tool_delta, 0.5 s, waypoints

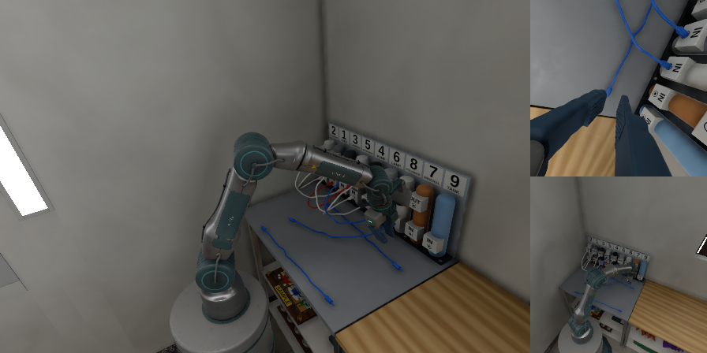R 330 720 816, 26 95 15, 82 -30 48, 21. Base. Camera 867, -6 48 88, 99 13 0

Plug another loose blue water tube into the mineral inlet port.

R481481572500494519500 B500500500
